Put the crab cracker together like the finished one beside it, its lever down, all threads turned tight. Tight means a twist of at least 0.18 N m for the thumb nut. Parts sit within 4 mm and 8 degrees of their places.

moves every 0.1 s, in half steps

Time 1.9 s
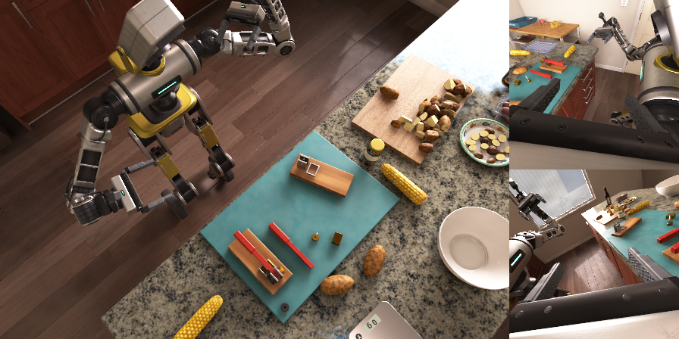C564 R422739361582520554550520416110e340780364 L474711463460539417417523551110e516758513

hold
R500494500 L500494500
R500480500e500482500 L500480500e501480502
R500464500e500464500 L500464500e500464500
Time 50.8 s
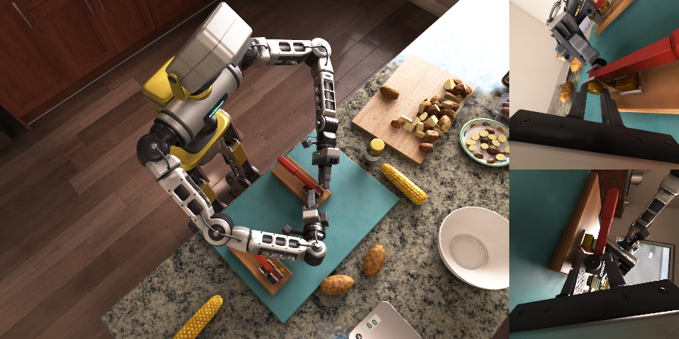C564 R537780363508531595470410532033e463755327 L547781369491533406467588534023e547751491

R500504497453500457500e454494459 L497504500544500542500
R499504496435500438500 L497506502562500557500
R499504496426500430500 L497506502570500565500
R502502496425500428500 L497504502573500569500
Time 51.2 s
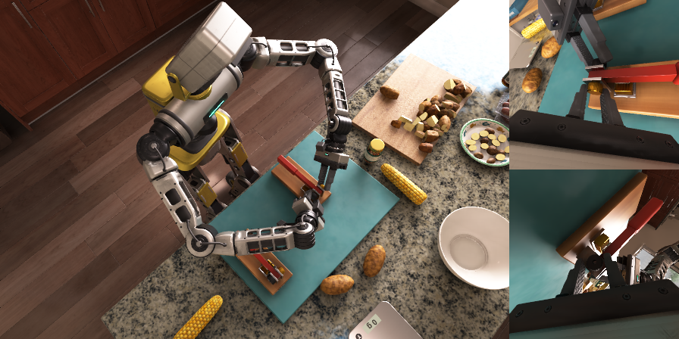C564 R537782363527562573441451564033e451752316 L547782369472562426440549563023e552743481

R503500498426500430500 L495502503573500569500
R504498499434500437500 L495500503570498565500
R503498500442498445500 L495500503567500561500
R502498499453498455500 L495500503557500553500
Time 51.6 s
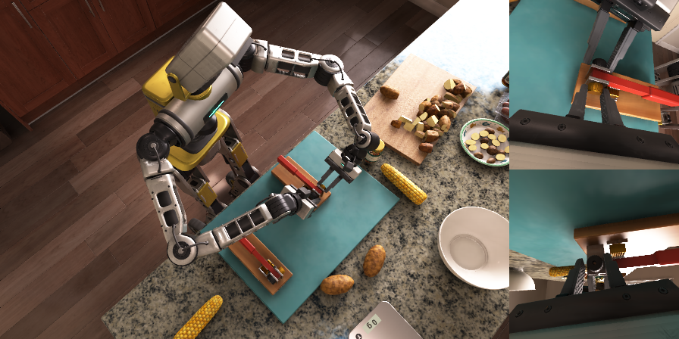C564 R538782362560570539432518572033e440749310 L546782370438569462433479571023e553740458

R502498499461500462500e476534504 L497500502547500543500
R502498499472500474467 L498500501532500529500
R502500499486500488500 L499500498515500514500
L499500498
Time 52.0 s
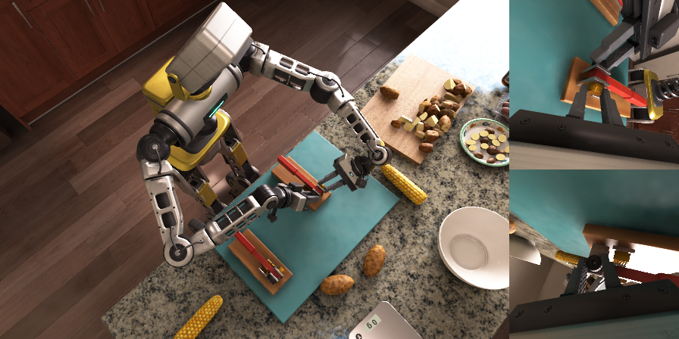C564 R538781362573563525438545565025e437754311 L545781371423560479442447562023e549740442

hold
R500500500510502510500 L499502498488500489500
R500500500527502525500 L500502497469500470500
R500502500539502538500 L502502496451500454500
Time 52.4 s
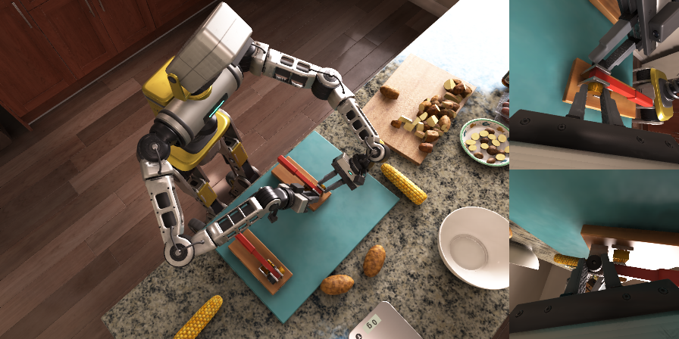C564 R538782362567567531435533568025e438752311 L545782370429565473437460566023e551740449

R500500503547502545500 L503502498442500445500
R500502503553502551500 L503502498437500442500
R500500503563502561500 L505502497432502438500
R498498504571502570500 L505500497430502435500e489518598
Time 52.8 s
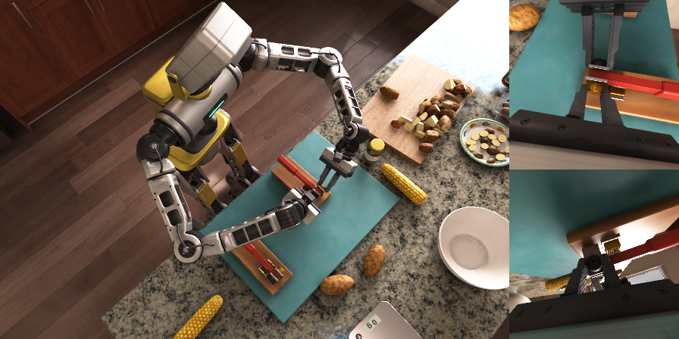C564 R538782362539569560433477570025e446752314 L546782369461569439433523570023e553742473

R498496504574502570500 L503498498428502433500
R498496504572502567500 L503496498432502435500
R500496503564502560500 L502496499441502444500
R500496503549500546510 L502498499453502455500
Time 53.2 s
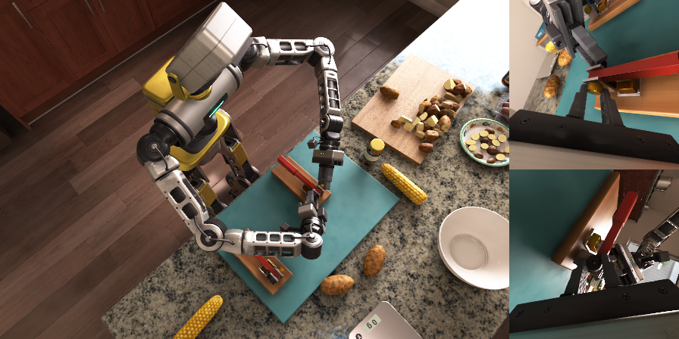C564 R537781363511540591461418541025e460755324 L547781369488542410458580543023e548748490

R500496500526500523508 L500498500474502474500
R500498500
L497500500
R500498500500500500500
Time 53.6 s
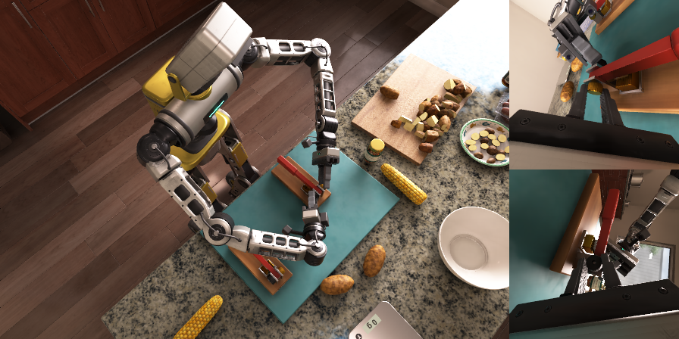C564 R537781363507531595470410531025e463755327 L547781369492532406467588533023e546751492

hold
R499502498493500493500 L497502500509500509500
R499504498467500470500 L497504500531500530500
R500506497442502445500e439494448 L498506501554502550500
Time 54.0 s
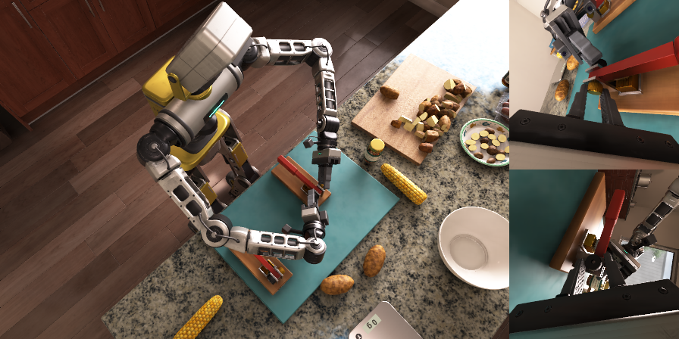C564 R537781363510540591461417540033e460755324 L547781369488541410459581542023e548749490

R501504494428502433500 L497506502568500562500
R501504494426500430500 L497504502572498567500
R502500496425500428500 L496504505573500569500
R503500498428500433500 L496502505572500567500
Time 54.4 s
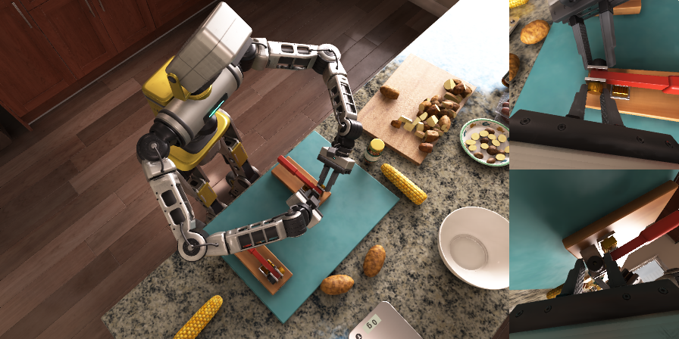C564 R538782362541569559433478571033e445751313 L546782370459569440433523571023e553742473

R503498500439500440500e457496481 L493502505569500564500
R503498500447498449500 L495500503563500558500
R502500499457498459500 L497500502553500548500
R502498499465500468467 L497500502541500537500
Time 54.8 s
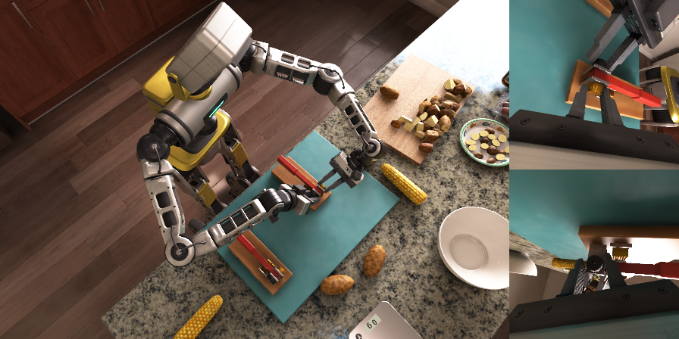C564 R538782362567567531435533568033e438751311 L546782370429565472437459567023e551740449

R502498499479500481500e489522505 L498500501522500521500
hold
L500500500
R500498500504500502500 L500500500497500495500
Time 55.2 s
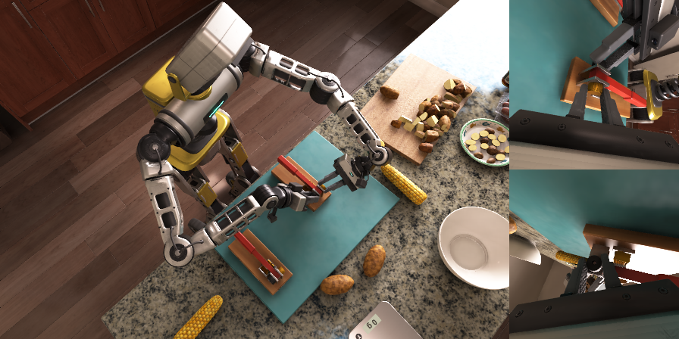C564 R538782362573564525438545565025e437754311 L545782371423560479442447562023e549740442

R500500500519500516500 L502502499481500479500
R501500502535502532500 L502502499461500462500e526490589
R500500503544502542500 L503502498446500450500
R500500503548502547500 L503502498439500445500
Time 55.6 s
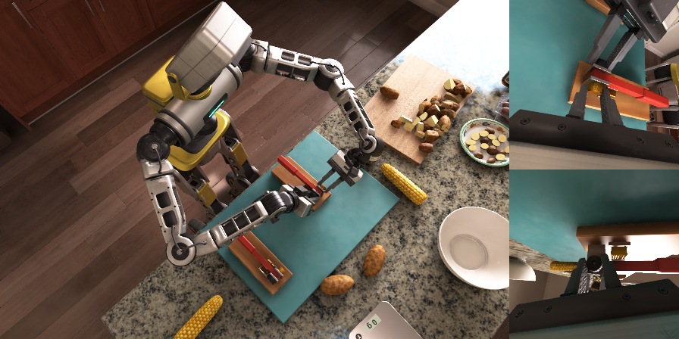C564 R538782362559570541432516571025e440752311 L546782370440570461432481571023e553739458

R498500504556502556500 L505502497436502440500
R498498504568502565500 L505502497432502435500
R498498504574502570500 L505500497428502433500
R498496504574502570500 L503498498428502433500
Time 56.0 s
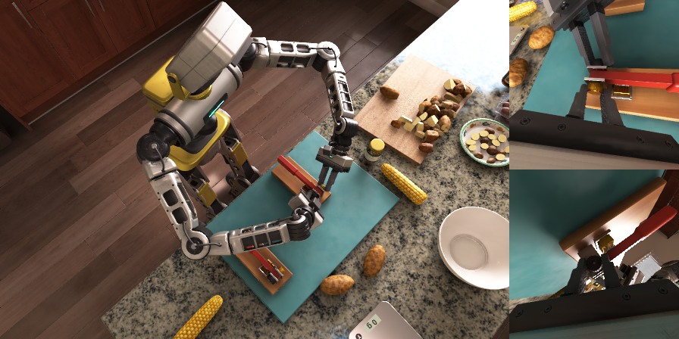C564 R538781363526562574440450563025e451753317 L547782369473561426439549563023e551744481

R498496504569500564500 L502496499436502437500e478528562
R500496503559500556500 L499496498445502446500
R498496501537502535500 L499498498466502465500
R500496500515502514500 L498500501487502485500
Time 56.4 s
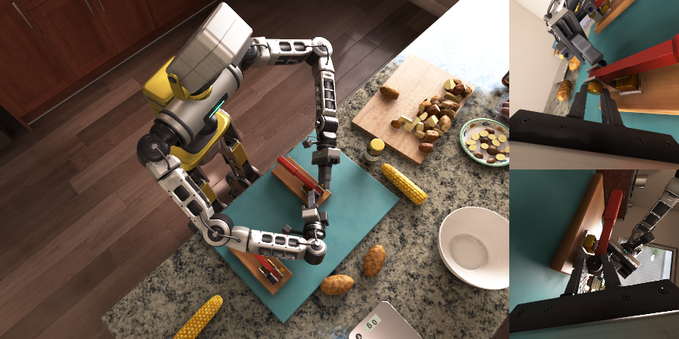C564 R537781363507532594469411533025e463756327 L547781369492534406466587535023e547750491

L497500500498502497500
hold
hold
R502498499500500500510
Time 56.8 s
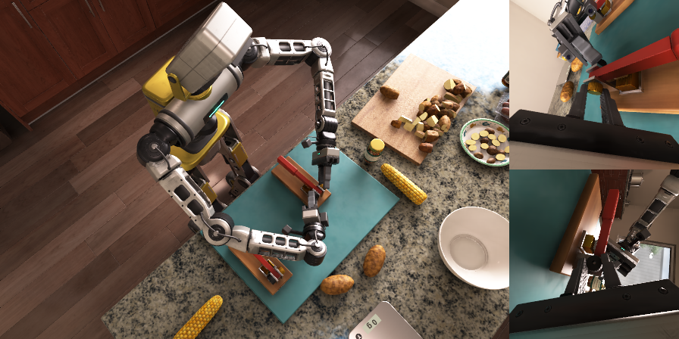C564 R537781363507531595470410531025e463756327 L547781369492533406467588533023e547750491

R500498500500500500508
hold
hold
R500502500499500498500 L498500501501500502500
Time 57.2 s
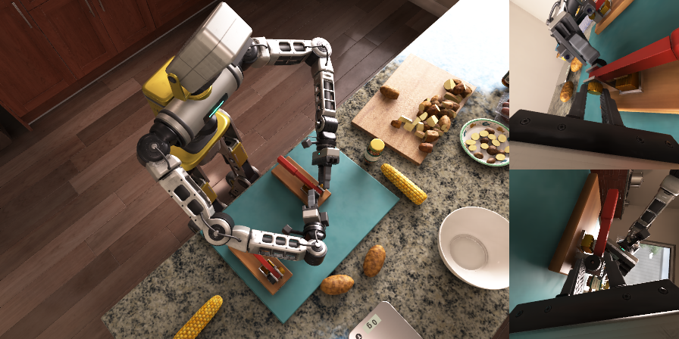C564 R537780363507531595470410531033e463755327 L547781369492533406468588534023e547750491

R499502498482500481500 L497502500520500518500
R500504497456500458500 L498504501543502541500
R500504497436500440500 L498506501560500558500
R502504496427500431500 L498506504570498565500
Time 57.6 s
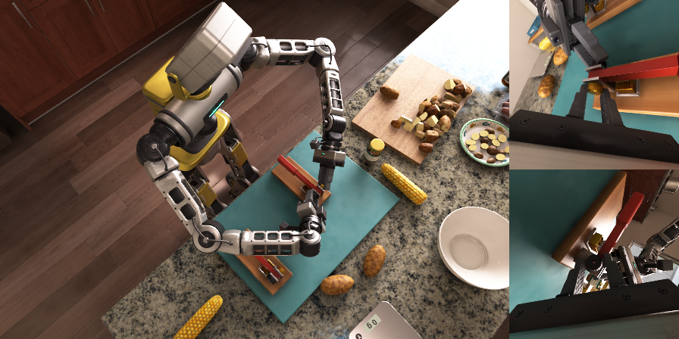C564 R537781363519553583448434554033e455754320 L547782369480554418447564555023e550745485

R502502496426500430500e432486455 L496504505574500568500
R502502496426500430500 L496502505573500569500
R502500499432500435500 L496502505570500565500
R503498500441500444500 L496500505567500561500
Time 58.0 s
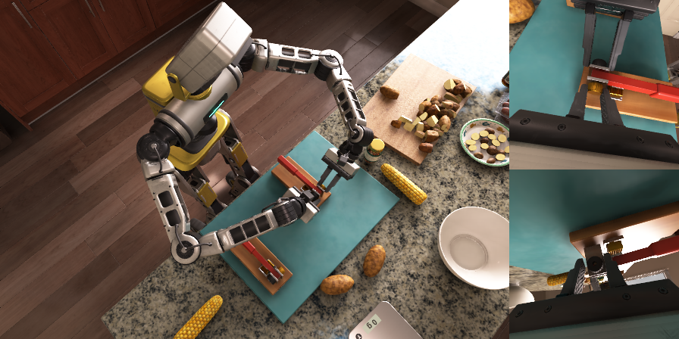C564 R538782362552571547431503573033e442750311 L546782370446570454432495573023e553740464

R503498500452500453500 L496500505558500552500
R502498499460500460500 L498500504547500543500
R502498499472500474467e485526506 L498500501532498529500
R502498499486500488500 L498500501514498512500
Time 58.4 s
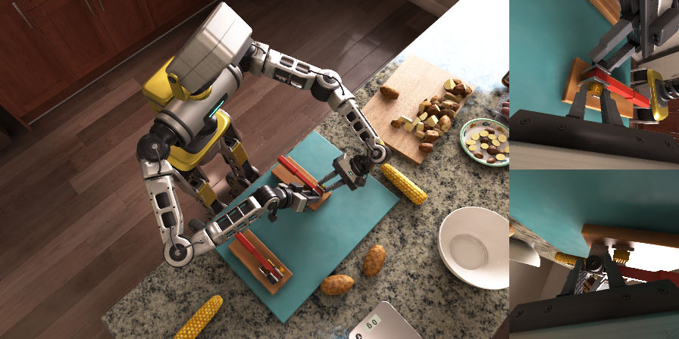C564 R538781362572564526438543566025e437753311 L545781371424561478441449562023e549740444

L500500500
L500500500500500500500
R500500500510500510500 L502502499490500490500
R501502502527500525500 L502502499469500470500
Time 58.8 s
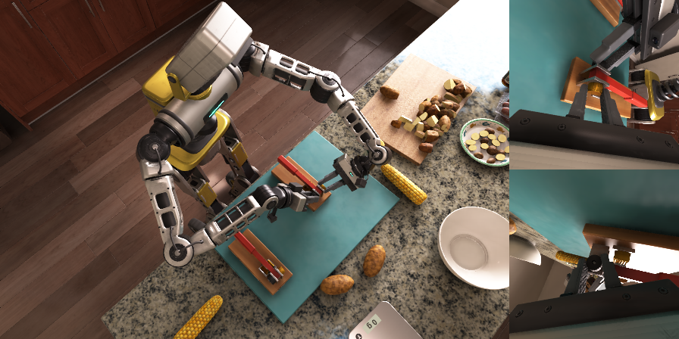C564 R538781362571565527437542566025e437753311 L545782370425562477440451563023e549740445

R500502503540500540500 L503502498452500456500
R500500503548502547500 L503502498443502447500
R498502504554502552500 L505502497437502442500e508504609
R498500504564502560500 L505500497434502437500
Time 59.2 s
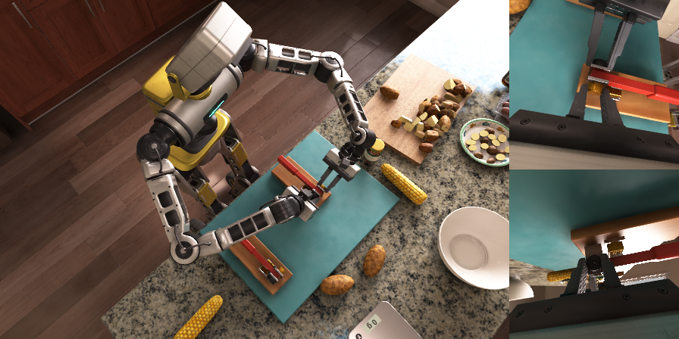C564 R538782362548571552431494572025e443752313 L546782370452571449431505572023e553740467

R498498504572502567500 L505498497430502435500
R498498504574502570500 L505498497428502433500
R498496504570500568500 L502496496431502436500
R498496504561500560500 L500496497438502443500
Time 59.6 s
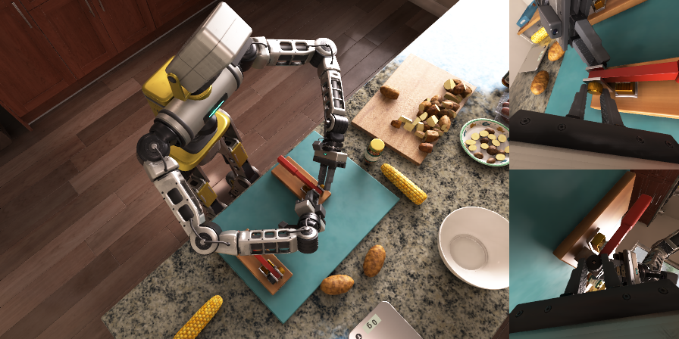C564 R537781363515549586452428550025e457754321 L547781369484550415450570551023e550746487

R500496503549500546510 L502498499453502455500
R498496501526502523508 L500498500476502476500
R500500500507502507500
hold
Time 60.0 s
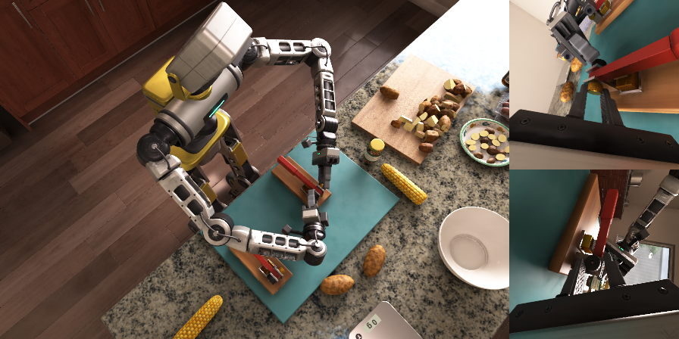C564 R537780363507530595470410531033e463755327 L547781369492533406468588534023e547751491

R502502499490500492500 L497500500509500509500
R500504497467500470500 L497502500531500530500e517472479
R500504497443500447500 L498504501553500551500
R500504497431500433500 L497506502566500563500
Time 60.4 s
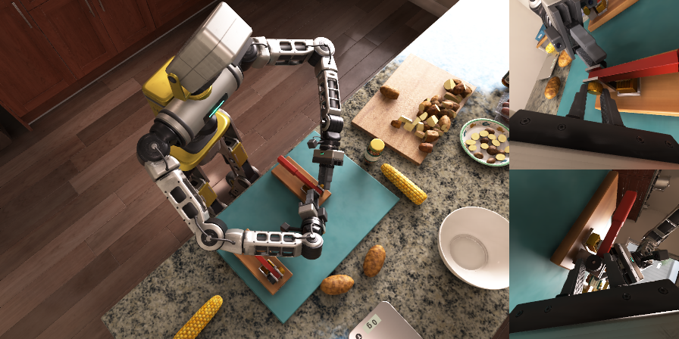C564 R537781363515549586453427550033e457754321 L547781369483550415451571551023e550746487

R502504496426500430500e429486452 L498506504572500567500
R502504496426500430500 L496504505574500568500
R502500496428500433500 L495502506573500566500
R502498499439500440500 L493502505568500562500
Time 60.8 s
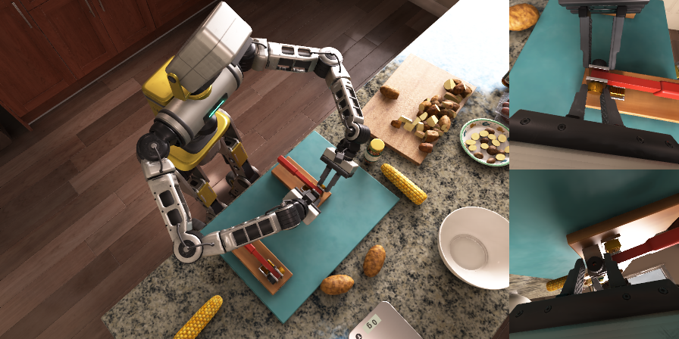C564 R538782362548571551432494573033e443751312 L546782370450571450431504573023e553740467

R503498500446500448500 L496500505562498557500
R502500499455500456500 L498500504553498548500
R502498499464500466467e482524503 L498500501541500537500
R502498499479500481500 L498500501522500521500
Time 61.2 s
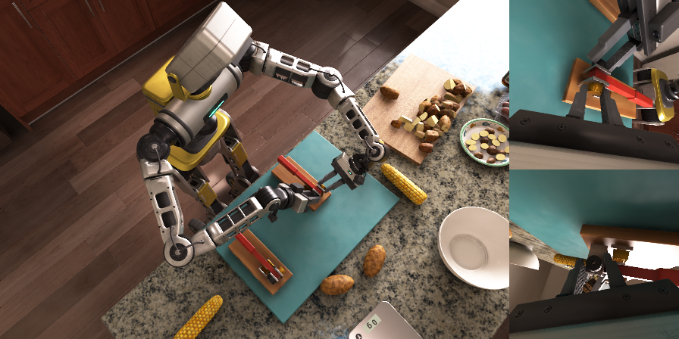C564 R538781362571565527437541566024e437752311 L545782371425562477440451563023e550740445

hold
hold
R500500500504500502500 L500500500495500496500
R500500500519500516500 L502502499479500481500
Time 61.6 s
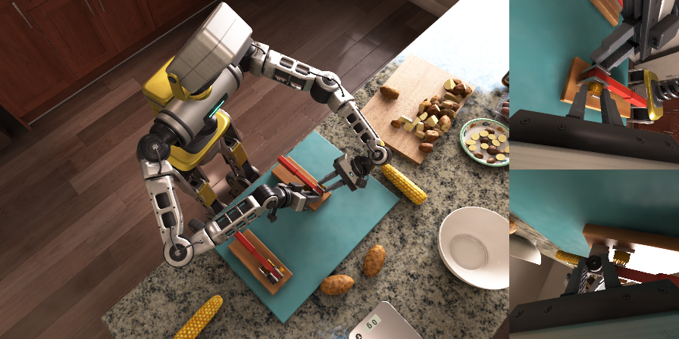C564 R538781362573564526438544565024e437753311 L545781371424561478441448562023e549740443

R500500500536500534500 L502502496459500463500e525490585
R500502503545500544500 L503502498446500450500
R498502504552502549500 L503502498441502444500
R498500504559502556500 L505502497436502440500
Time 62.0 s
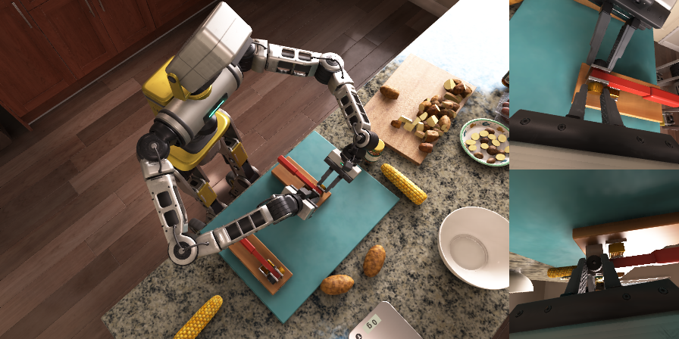C564 R538782362552571548431501572024e442751312 L546782370448571453431497572023e554739464

R498498504568502565500 L505500497431502436500
R497498507571502570500 L505500497428502433500
R499496506574502570500 L503498498428502433500
R498496504566500563500 L503496498435502438500
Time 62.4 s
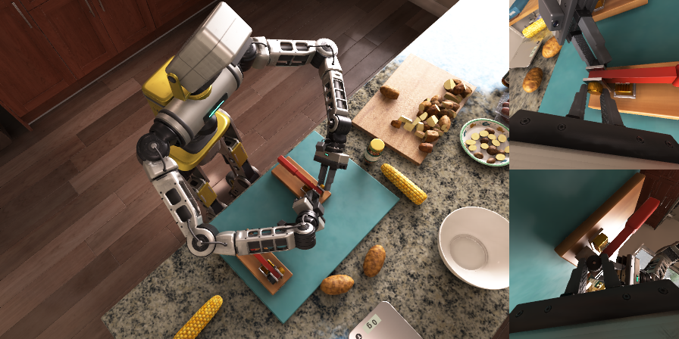C564 R537781363518553583448434554024e455753320 L547781369480554418447564555023e550745485

R500496503557500553500 L500496497446502448500e480530541
R500496503537502535500 L499498498466502465500
R498496501516502516500 L500498500485502486500
L497500500498500497500
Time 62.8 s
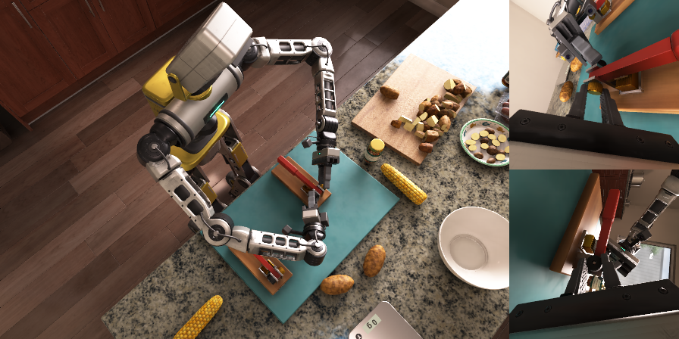C564 R537781363507531595470410532024e463755327 L547781369491533406467588534023e547750491

R500498500
hold
R501498502500500500510
R501498502500500500509 L500500500
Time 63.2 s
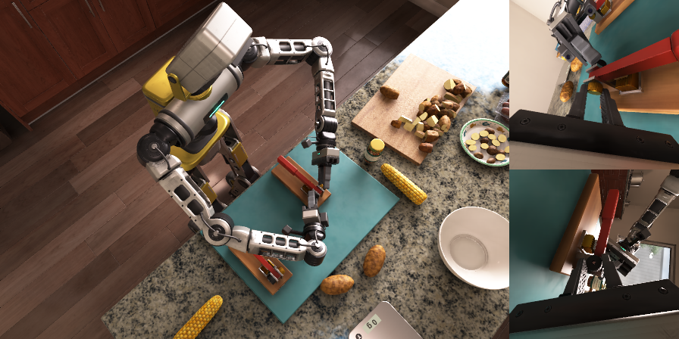C564 R537780363507530595470410531034e463755327 L547781369492533406467588534023e547749491

R500502500499500498500
R500504500480500482500 L498502501518502519500
R500506497455500456500 L498504501545500544500
R500504497435500438500e433492447 L498506501564500560500
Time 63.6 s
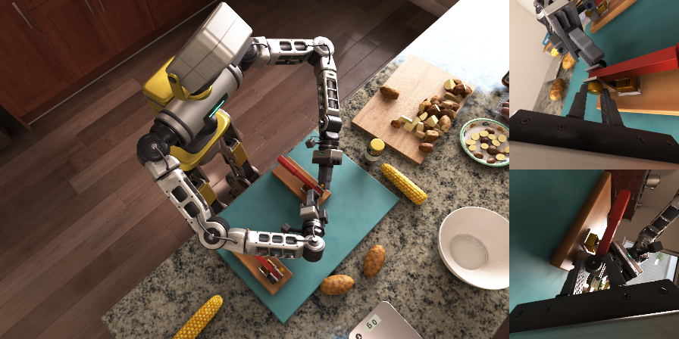C564 R537781363513544589457422545033e459754322 L547781369485546412455576547023e549746488

R502504496427502431500 L498506504572498567500
R502502496426502430500 L496506505577500571500
R502502496426500430500 L496504505577500571500
R503500498434498437500 L495500506572500567500
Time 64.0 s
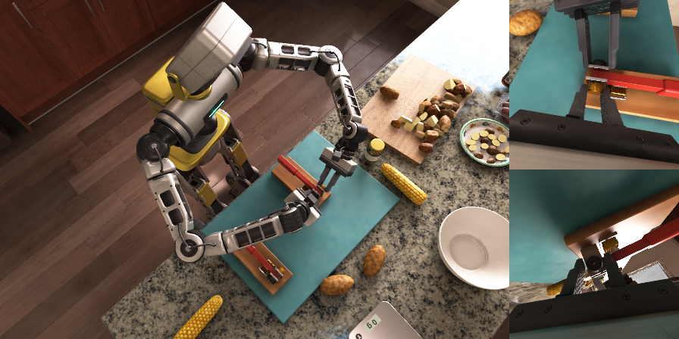C564 R538782362545571555433486573033e444751313 L546782370453570447432509572023e553740469

R503498500443498447500 L496500505566500559500
R503498500453500455500 L498500504558500552500
R502498499460500460500 L497500502547498543500
R502498499470500472467e483524504 L497498502533498530500
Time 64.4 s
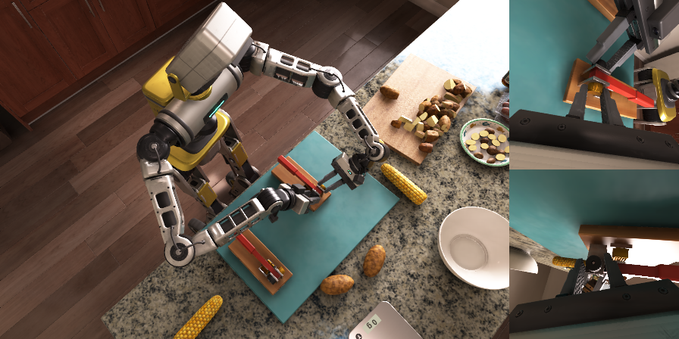C564 R538781362569566529436537568033e438751310 L545782370425562476440452564023e550739445

R500500500485500486500 L498500501515500514500
R500500500 L500500500
hold
R500502500509500509500 L502502499491500491500
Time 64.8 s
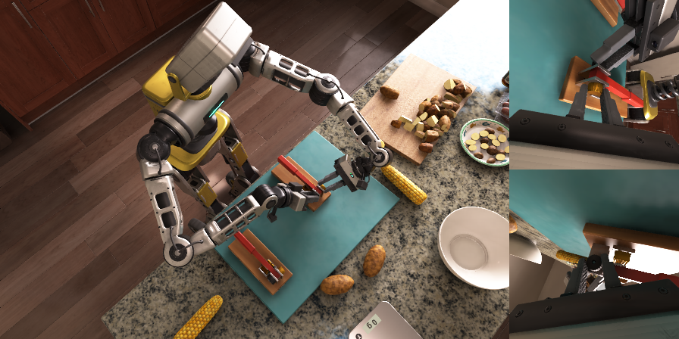C564 R538781362573563525439545565024e436754311 L545781371422559480443444560023e548739440

R500502500524500524500 L502502499474500477500
R498502501538500537500 L503502498458500461500
R498502501545500544500 L503502498446500450500
R497502502552502549500 L503502498441502444500e515496612
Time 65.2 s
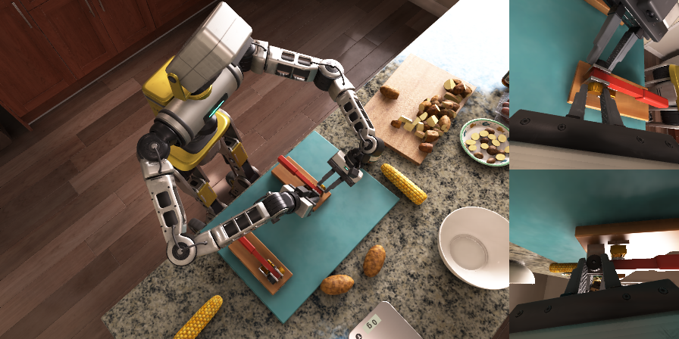C564 R538782362557570543431512572024e441751311 L546782370439570462432480570023e553739458

R498500504561502560500 L505502497435502438500
R498500504570502568500 L505500497428502433500
R498498504574500570500 L505498497427502431500
R498496504573502569500 L505496497428502433500
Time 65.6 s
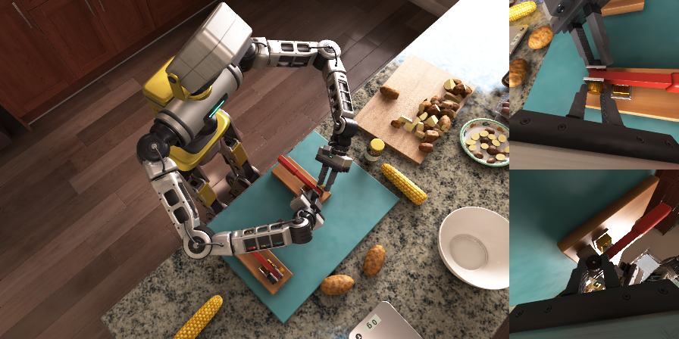C564 R538781363524559577442444560024e453753318 L546782369474562426439549563023e552742481

R498496504563502561500 L503496498436504440500
R498496504552500549510 L502496499448502451500
R498496501532500529508 L500498500470500472500
R500500500 L500500500490500490500
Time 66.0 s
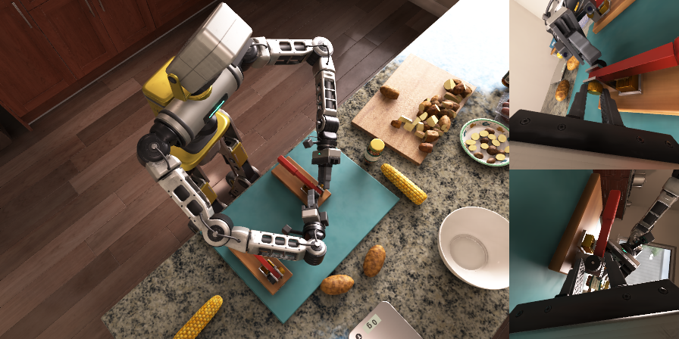C564 R537780363507531595469410531032e463755327 L547781369491536407464586537023e548749491

L498500501499502498500
R500502500495500496500 L498500501503502505500
R500504500473500475500 L498502501527500525500
R500504497446500450500 L498504501552500549500
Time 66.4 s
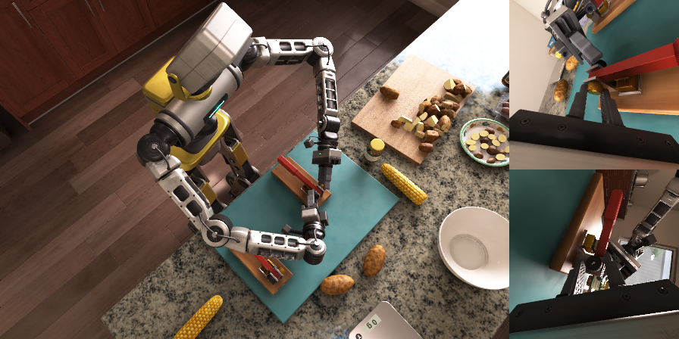C564 R537781363510537592463415538032e461755325 L547781369487542410459580543023e549747489

R502502496431500436500 L497506502566500563500
R502504496426502430500e431486451 L498506504573498569500e525462417
R502502496425500428500 L496504505575498569500
R502500496427500431500 L496502505574500568500
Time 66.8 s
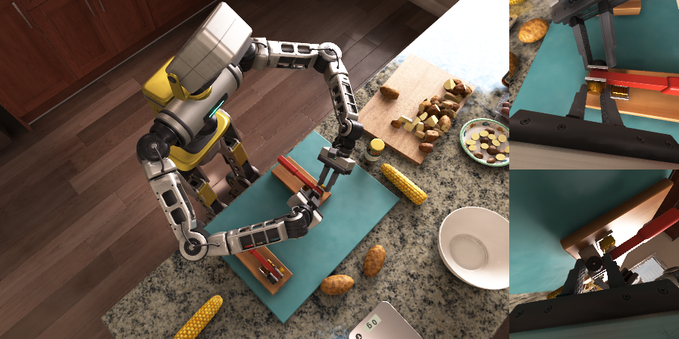C564 R538782362538569562434473570032e446751314 L546782369459569441432520571023e553740472

R503500498436500440500 L496502505566500563500
R503498500447500449500 L496500505562500557500
R503498500456498458500 L496500505552500546500
R502498499462498463467e480522502 L498500504542500539500
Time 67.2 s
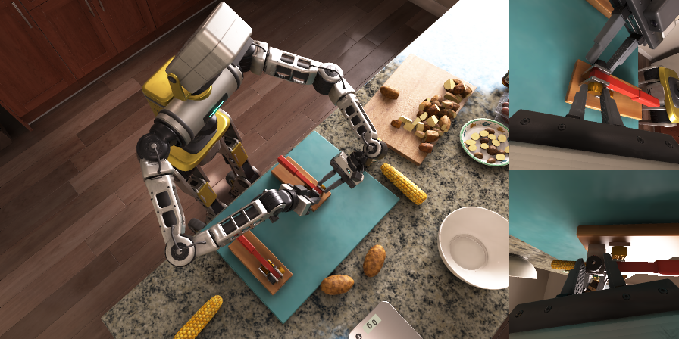C564 R538782362566568533434530569032e439750310 L545782370428564473438458566023e551739448

R502498499476500476500 L498498501527500525500
R500500500490502490500
L500500500
hold
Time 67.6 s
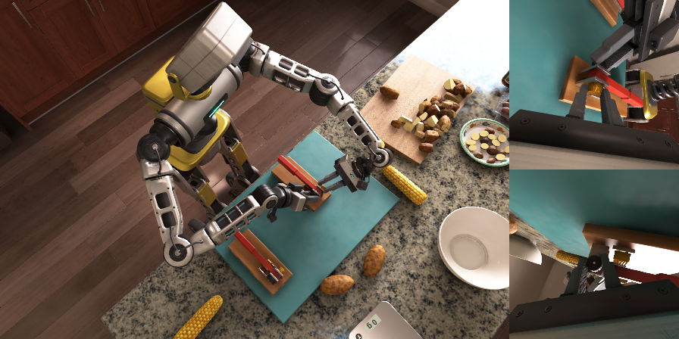C564 R538781362573563525439545565025e436753311 L545781371421559481443444560023e548739440

R500500500511500512500 L502502499486498488500
R500500500528500526500 L502502499469500470500
R500502503540500540500 L503502498453500457500
R500500503548502547500 L503502498443500447500
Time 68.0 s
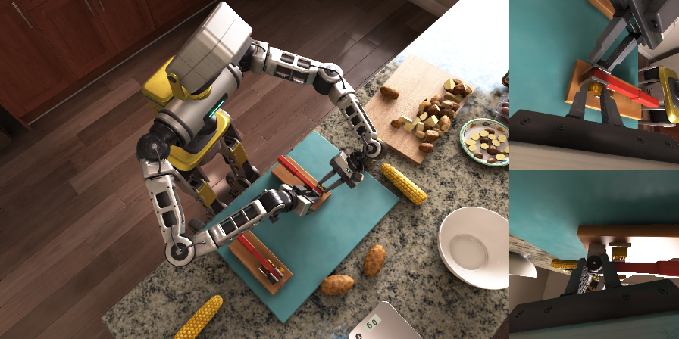C564 R538782362561569538433521571025e439751311 L545782370434568467434469569023e552738454

R498502504555502554500 L505502497437500442500
R498500504565502562500 L505502497434502437500e501508609
R498498504572502567500 L505500497428502433500
R498496504574502570500 L505500497427502431500
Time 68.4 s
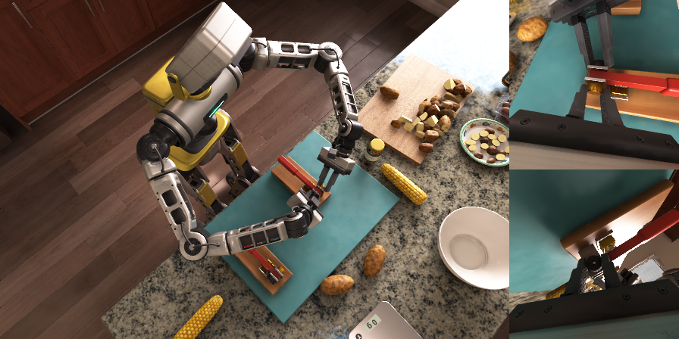C564 R538781363530564571438456565025e450753316 L546782369468566432436537567023e553740478

R498496504572500567500 L503498498431502436500
R498496504563500558500 L502496499440502442500
R500496503545502544500 L502498499455502456500
R498496501523502523500 L500498500477502477500
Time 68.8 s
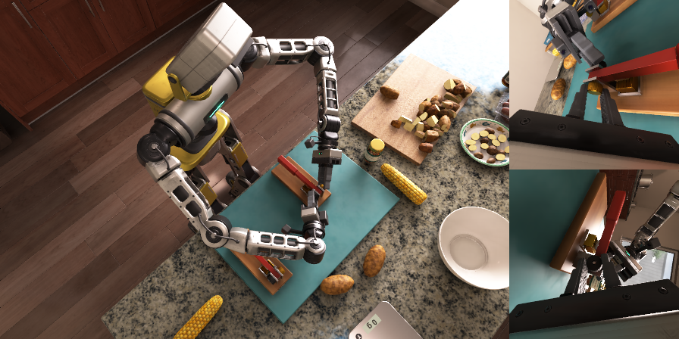C564 R537781363508533594467412534025e462755326 L547781369490538408462584539023e548748490

hold
R500498500
hold
R500498500500500500510
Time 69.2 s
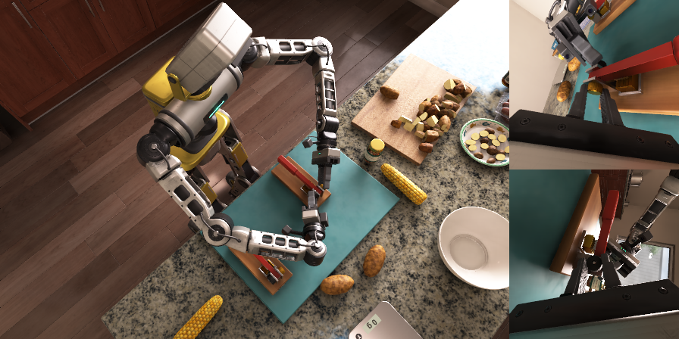C564 R537781363507530595470410531025e463755327 L547781369490536407464586537023e548749491

R500498500500500500508
hold
hold
R500504500489500491500 L500500500510500508500
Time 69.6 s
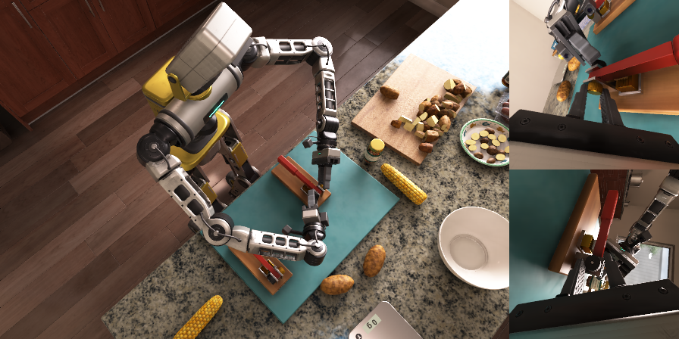C564 R537780363507530595470410531033e463755327 L547781369490536407464586537023e548749491

R500504497464500466500 L498502501535500532500
R502504496442502445500 L498506501557500553500e524460454
R502504496430502435500e430486446 L500506503569500564500
R502504496425500431500 L496506505573500569500
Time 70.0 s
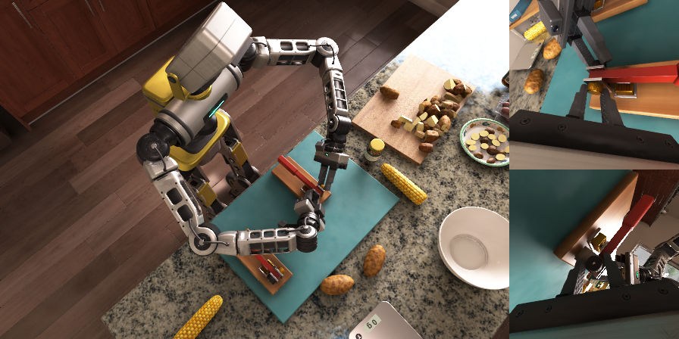C564 R537781363524559577444443560033e452753318 L547782369473561425441551563023e552742481

R502502496425500428500 L496504505574500570500
R502500499430500432500 L496502505572500567500
R503498500440498442500 L496502505567498561500
R503496500449498452500 L496500505560500553500
